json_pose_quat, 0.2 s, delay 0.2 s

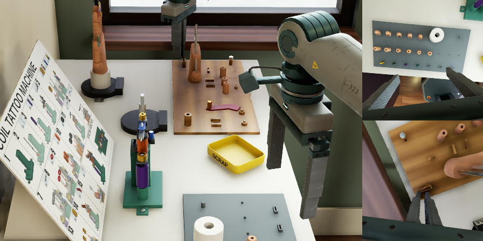R 493 -663 39, 0 0 -100, 68 73 0, 11. L 528 194 178, 0 0 -100, 0 -100 0, 128. Base. Camera 914 925 767, -23 -83 -50, -97 25 1
{"right": {"position": [0.493, -0.663, 0.039], "rotation": [0.001, -0.367, -0.930, -0.001], "gripper": 0.011}, "left": {"position": [0.528, 0.194, 0.178], "rotation": [0.001, -1.000, -0.001, 0.001], "gripper": 0.128}, "base": [0.000, 0.000, 0.000]}

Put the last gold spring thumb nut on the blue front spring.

{"right": {"position": [0.503, -0.641, 0.074], "rotation": [0.002, -0.373, -0.928, -0.002], "gripper": 0.000}, "left": {"position": [0.527, 0.194, 0.178], "rotation": [0.000, -1.000, -0.001, 0.001]}}
